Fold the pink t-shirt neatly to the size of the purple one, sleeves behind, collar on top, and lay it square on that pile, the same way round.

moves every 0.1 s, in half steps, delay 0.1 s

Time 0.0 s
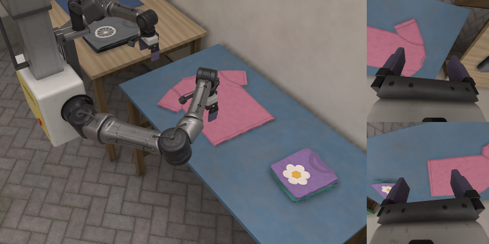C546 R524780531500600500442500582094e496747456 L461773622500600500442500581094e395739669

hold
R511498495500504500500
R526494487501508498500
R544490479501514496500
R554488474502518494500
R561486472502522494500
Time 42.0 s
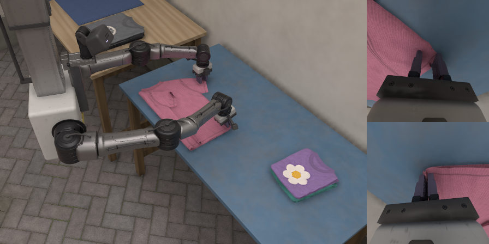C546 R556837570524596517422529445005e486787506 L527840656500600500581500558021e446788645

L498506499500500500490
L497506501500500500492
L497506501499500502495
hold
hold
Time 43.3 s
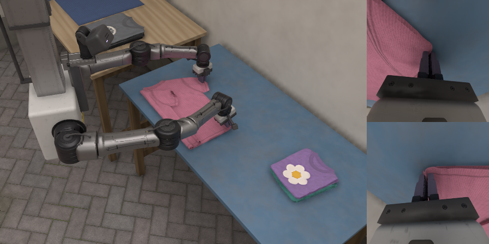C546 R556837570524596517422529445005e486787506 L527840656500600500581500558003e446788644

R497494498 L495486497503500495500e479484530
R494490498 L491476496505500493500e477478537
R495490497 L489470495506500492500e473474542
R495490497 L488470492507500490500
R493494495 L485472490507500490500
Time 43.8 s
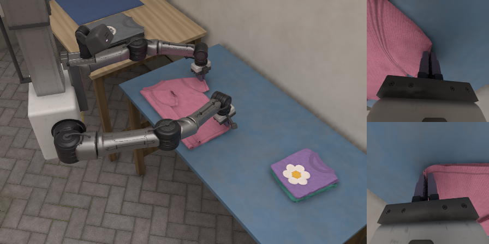C546 R555835570524596517422529445005e487785504 L526835655505600503581494558003e442784652

R493488495502500497500 L482466487507500490500
R493490493505500493500 L480466486508500488500
R492490494505500493500 L479466485508500488500
R490490493505500493500 L477466484508500488500
R490490493506500492500 L475466483510500490500
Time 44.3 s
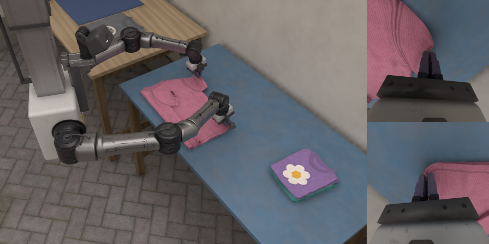C546 R553833569527594519423533446005e488784498 L521827651515598510580482557003e434778661

R488490492507500493500 L474466482511500488500
R490490490507500493500 L470466479509500487500
R488490492506500492500 L469466478509500487500
R488490492506498492500 L466466479509500487500e471472521
R487490491506498492500 L465468476510500485500
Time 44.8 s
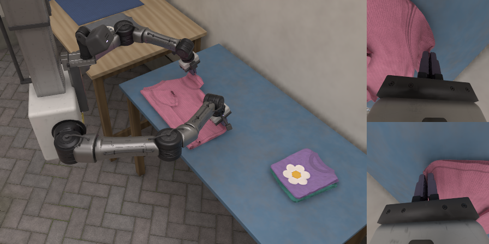C546 R551830567534591523425541448005e489782489 L514818647526595518577468555003e426773668

R487492491506500492500 L464468475510500485500
R485494490506500492500 L462472474510500485500
R485492490508500491500 L461474473510500485500
R485492490508500491500 L461478473512500486500
R485494490506500492500 L457484470512500486500
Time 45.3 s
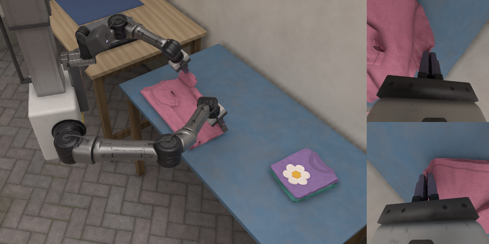C546 R547828564541587529429550450005e489781480 L504810640538588527572453552003e418768673

R485496490506500492500e498492472 L457492470510500485500
R485498490506500492500 L457502470510500485500
R485500490507500490500 L457510470509500487500
R485504487506500492500 L457516470511500488500
R484504489506498492500 L457518470512500486500
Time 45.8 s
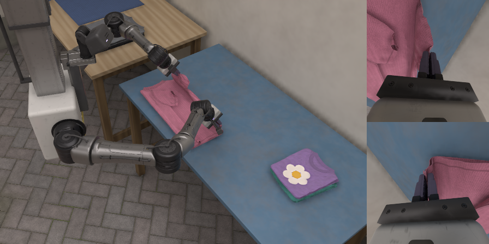C546 R543827562548581533434558453005e488780472 L493809633549580535565439546003e414767676

R485504490506498492500 L461522473510500485500
R487504491506500492500 L462524474509500487500e504508498
R487504491507500493500 L465526476509500487500e508508496
R486506493507500493500 L467526477511500488500
R487504491506500492500 L469528478511500488500
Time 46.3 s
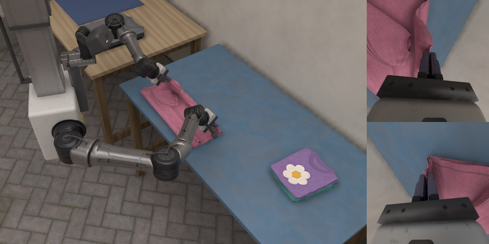C546 R539828559553576538438565456005e487783465 L482815626559569542556428540003e415769676

R488506492506500492500 L470528479509500487500
R490506493506500492500 L474530482508500488500
R490508493505500493500 L477530484507500490500
R490508493505500493500 L480532486506500495500
R492508494505500493500 L482530487
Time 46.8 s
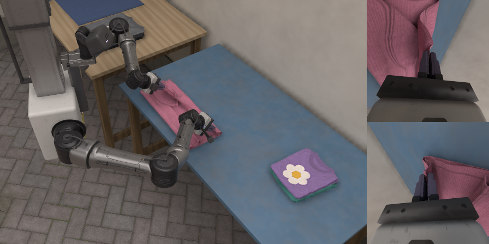C546 R536830557558570541443572459005e486786460 L475822621566559547548419535003e419775674

R493508495503500495500 L485530490501500498500
R495508497503500495500 L487528491
R495508497503500495500e497504491 L492526494
R497508498503500495500 L493524495
R498504499
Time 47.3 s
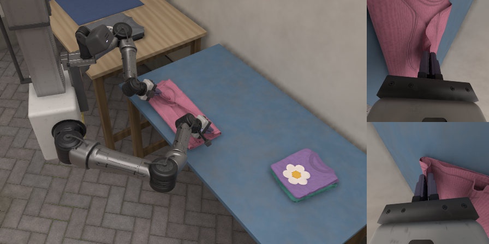C546 R534832556562565544447576462005e485789458 L471829618567557547547418533003e422780673

L498506499
hold
hold
hold
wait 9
R505502503 L503500502
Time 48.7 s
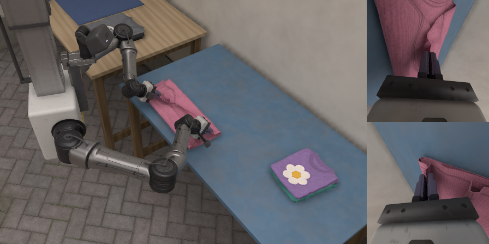C546 R534832556563564544448577463005e485789457 L471831618567558547547418533003e422781672

R510502507 L507502505
R513502509 L507502507
R510500510 L505500506
R507500505 L505500503
L502500501
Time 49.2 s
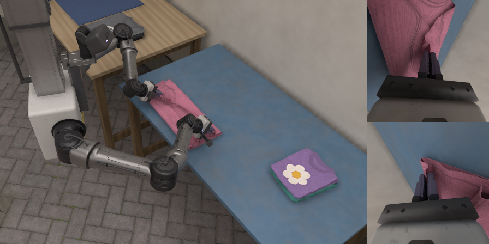C546 R536833558562564544448577463005e485789459 L472832619567558547547418533003e421781673

hold
hold
R500500500500500500523 L500500500500500500525
hold
hold
hold
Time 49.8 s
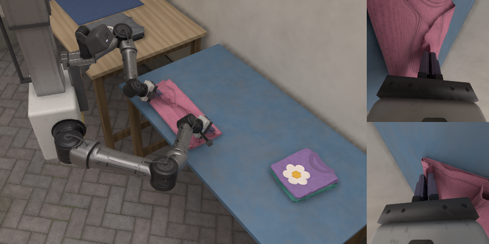C546 R536833557562564544448577463005e485789460 L472832619567558547547418533004e421781673

hold
hold
hold
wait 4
R497498498 L497498498
R492496494 L492498494
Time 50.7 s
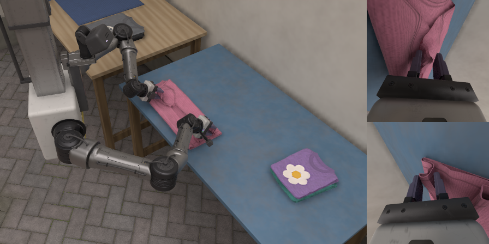C546 R536833557563564544448577463028e485789460 L472832619567558547547418533028e421781673

R487496491 L487498491e507494493
R484496489 L484496489
R484494489 L485494487
R484494489 L483496486
R485496487 L484498489
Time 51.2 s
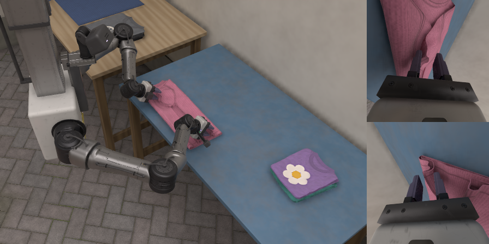C546 R533832555563564544448577463028e484789457 L469831617567557547547418533028e423780672

R486496488 L487498491
L492498494
R497498498
hold
hold
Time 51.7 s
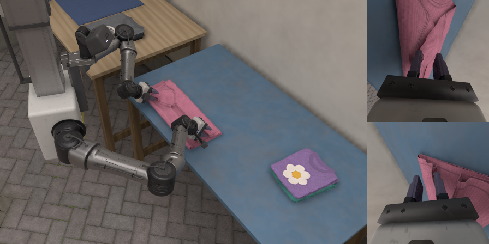C546 R530831553563564544448577463028e483789454 L466830615567558547547418533028e424781671

R495486497495500507509 L492488494497500505500
R488472492491500513500 L485476490492500512500
R488466492489500516500 L485468490491500513500
R492474494489502516500 L488470492489498512500
R495484497494512515500 L492470494488494511500
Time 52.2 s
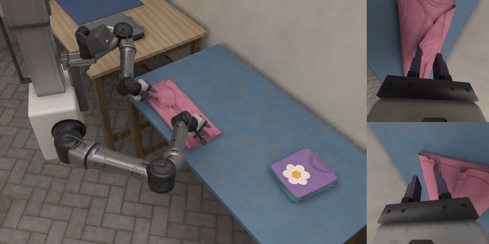C546 R528826552558571541442571459037e484783454 L464826613563563545552423537028e423778671

R498492496500524517500e504482515 L492472497485488511500e492478504
R498494496503532517500 L494474498485484511500e496468499
R499494497503534517500 L494474501484484509500e492456497
R499494497503532517500 L494474501484484509500e490462500
R499496497502532518500 L493474503483484510500
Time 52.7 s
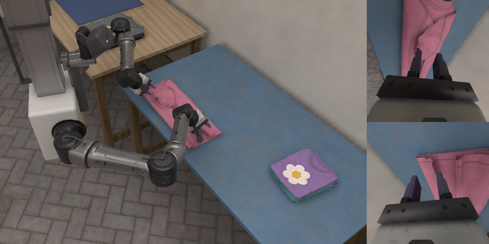C546 R528823551553579529425560472037e485779458 L462819612552575542554433551028e421771672

R498496496502532518500 L492474502485484511500
R499496494503532517500 L492474504486484510500
R499496494503532517500 L492474504484484509500
R498498496503534517500 L492474504484484509500
R499498497503534517500 L491474506484486509500
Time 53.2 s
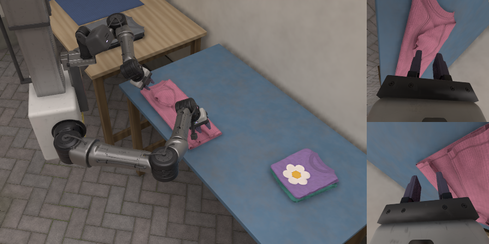C546 R527822550547587517412548498037e486778463 L460812613539584537551447567028e418766674

R499498497503532517500 L490474508484486509500
R498498496503532517500 L488476506483484510500
R498498496503532517500 L488476506485484511500
R499498497502532518500 L490476508486484510500
R499498497502532518500 L489476509486484510500
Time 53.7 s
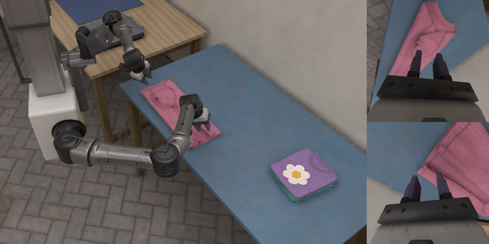C546 R527822549537593507410534526037e487778467 L457805615527592529545461581028e413764676

R498498496503532517500e503494517 L489476509484484509500
R498498496503532517500 L489478509484484509500
R498498496503532517500 L489478509484484509500
R498500496503532517500 L488478511483484510500
R499500497503532517500 L486478513483484510500
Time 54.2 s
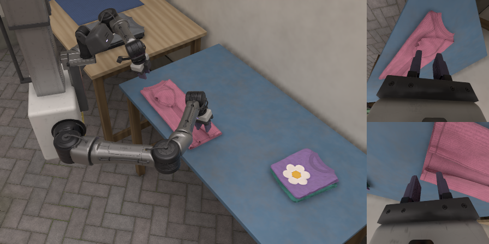C546 R526821548523597501417519552037e488778471 L454799617515597519535477591028e407763679

R499500497503532517500 L486478513486486510500
R499500497503532517500 L486480513486486510500
R498500496503532517500 L486480513484484509500
R498500496502532518500 L485480514484484509500
R498500499501530516500 L485480514486486510500
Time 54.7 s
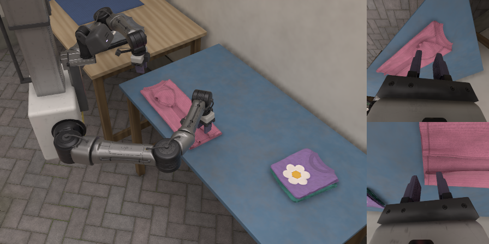C546 R526821547508600499434506574037e488780473 L451794620505600507523492597028e401763682

R500500500500520510500 L490488510491490506500
L498496503496496502500
hold
hold
hold
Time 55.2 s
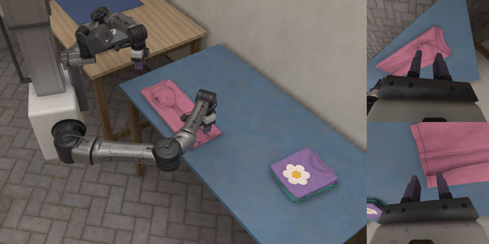C546 R526821547500600500445500584037e488780475 L449791622500600500517500599028e398764684

R499500497
R501500496 B500500501
R500500493 B500500503
R500500493500502500500 B500500504
R500500490 B500500505
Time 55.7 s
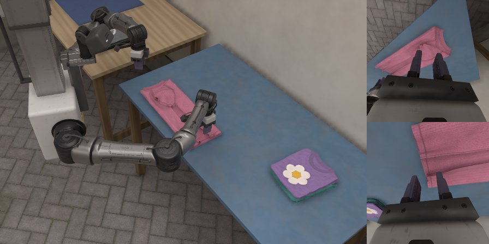C546 R526821546500600500445500583037e488780474 L448791622500600500516500599028e398764684

R501500488500502500500 B500500506
R500500486500504500500 B500500507
R501500484e497492483 B500500508
R502500480500504500500 B500500509
R503500478500504500500 B500500510
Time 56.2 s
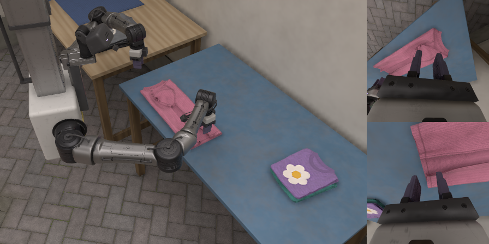C546 R526821547500600500445500583037e490780474 L446791624500600500514500599028e394764684

R502500477500504500500 B500500511
R500500476500504500500 B500500512
R501500471500506500500 B500500513
R502500470500506500500 B500500514
R503500468500506500500 B500500514
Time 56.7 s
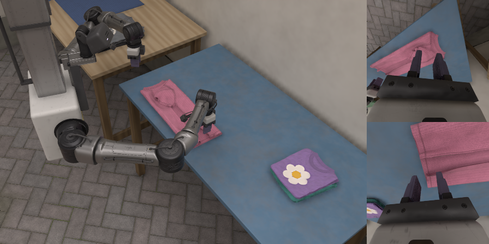C546 R526821547500600500445500583037e491780473 L443791627500600500510500600028e388764685

R503500468500506500500 B500500515
R502500465500506500500 B500500517
R502500462500506500500 B500500518
R501500460500508500500 B500500518
R501500460500508500500 B500500519
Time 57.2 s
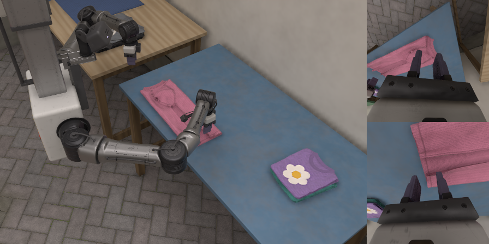C546 R526821547500600500445500583037e494780472 L438791631500600500504500600028e380764686

R502500458500508500500 B500500520
R502500458500508500500 B500500520
R502500455500508500500 B500500521
R501500452500508500500e491494460 B500500522
R503500451500508500500 Le498492499 B500500523
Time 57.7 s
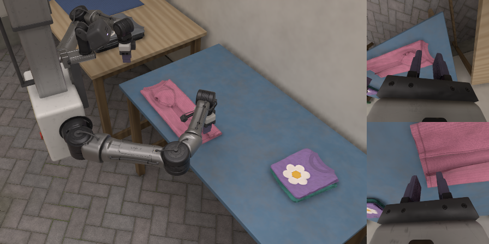C546 R526821547500600500445500583037e497781471 L431791636500600500497500600028e369764686

R503500451500510500500 B500500523
R503500451500510500500 B500500523
R503502451499510502500 B500500524
R502500448500510500500 B500500524
R502500448500510500500 B500500525
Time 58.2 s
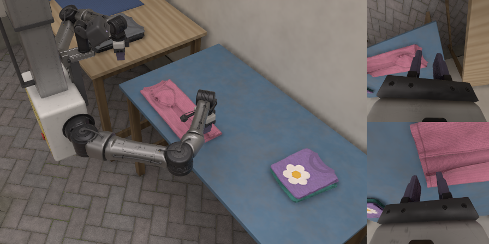C546 R526821547500600500445500583037e500780470 L422791641500600500489500599028e357763686

R503500446500510500500 B500500525
R503500446500510500500 B500500526
R503500443500510500500 B500500526
R503500443500510500500 B500500526
R503500443500510500500 B500500526
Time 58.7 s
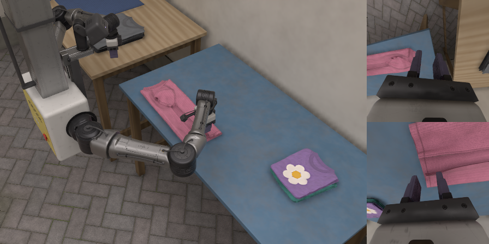C546 R526821548500600500445500583037e503781469 L413791645500600500480500598028e343763684

R503500446500510500500 B500500526
R502500445499510502500 B500500526
R503500443499510502500 B500500526
R503500443500510500500 B500500526
R503500443500510500500 B500500527
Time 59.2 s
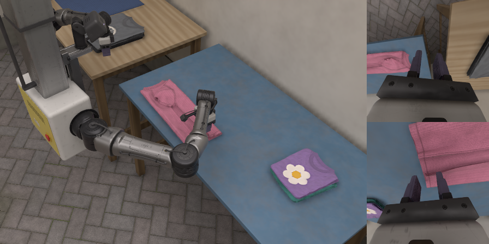C546 R526821548500600500444500583037e505782469 L403791649500600500470500596028e330763681

R503500443500510500500 B500500527
R504500445500510500500 B500500526
R503500446500510500500 B500500526
R503500443500510500500 B500500526
R502500445500510500500 B500500526
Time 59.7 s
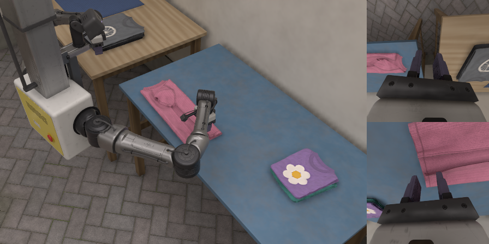C546 R526821548500600500444500583037e506782469 L392791651500600500461500592028e316763676

R503500446500510500500 B500500525
R504500449500510500500 B500500525
R504500449500510500500 B500500524
R504500449499510502500 B500500524
R504500449499510502500 B500500523
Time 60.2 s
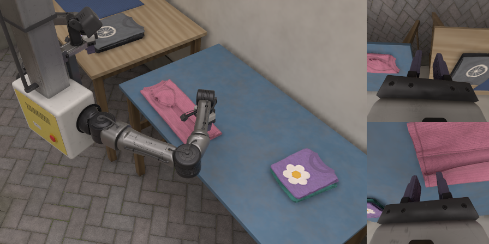C546 R526821549500600500444500583037e507782469 L382791653500600500453500588028e304763670

R503500451500508500500 B500500523
R501500452500508500500 B500500523
R503500453500508500500 B500500522
R502500455500508500500 B500500521
R504500456500508500500 B500500520
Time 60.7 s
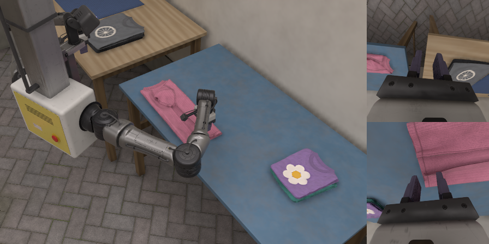C546 R526821549500600500444500583037e507782470 L372791653500600500446500584028e293763664

R502500458500508500500 B500500520
R503500461500508500500 B500500519
R503500461498508499500e482504466 B500500519
R503500463498506499500e483506469 B500500518
R502500465500506500500e483504469 B500500517
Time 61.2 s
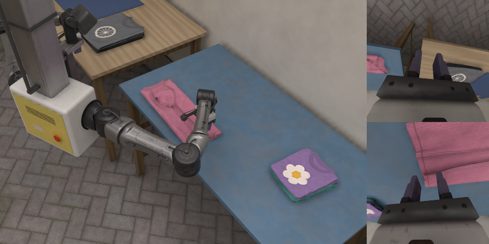C546 R526821549500600500444500583037e506782470 L364791653500600500440500580028e284763659

R501500467500506500500e482500470 B500500516
R503500468500506500500e484500474 B500500515
R502500470500506500500e485502475 B500500514
R502500472500506500500e484502477 B500500513
R501500474500504500500e486502478 B500500512
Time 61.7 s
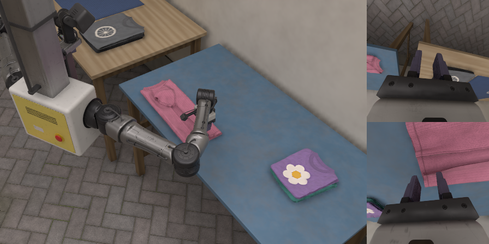C546 R526821549500600500443500582037e506782470 L357791653500600500436500577028e278763654

R502500477500504500500e486502481 B500500511
R502500480500504500500 B500500510
R504500481500504500500 B500500509
R503500482 B500500508
R500500486500502500500 B500500507
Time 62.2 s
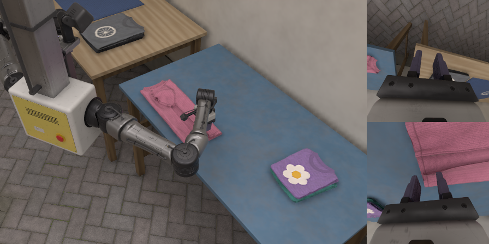C546 R526821549500600500443500582037e505783471 L353791652500600500433500574028e273763650

R501500488500502500500 B500500506
R500500490500502500500 B500500505
R501500491500502500500 B500500504
B500500503
R501500496
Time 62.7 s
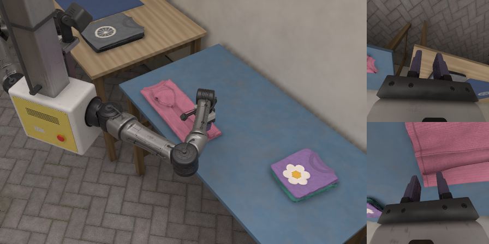C546 R526821550500600500443500582037e504783471 L351791652500600500431500573028e271763648

hold
hold
hold
R499520497
R501542496500502500500
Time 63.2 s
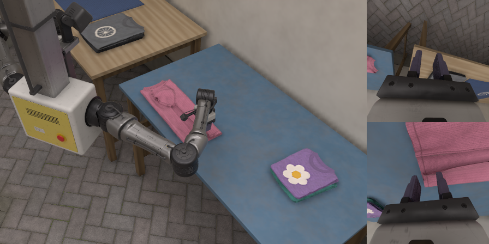C546 R526821549500600500443500582037e504783471 L350791652500600500431500572028e271763648

R500550493
R500546493
R502540494
R501536496500502500500
R501532496
